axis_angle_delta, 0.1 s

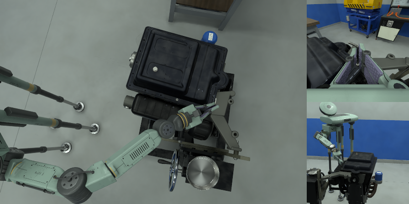R 512 830 1016, 16 94 -31, 98 -18 -1, 4. Camera 476 552 1885, -14 9 -99, 56 83 0

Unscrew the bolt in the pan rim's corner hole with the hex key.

position: 0.0 0.1 -0.2; rotation: 0.00 0.00 1.00 7.3; gripper: 0.0
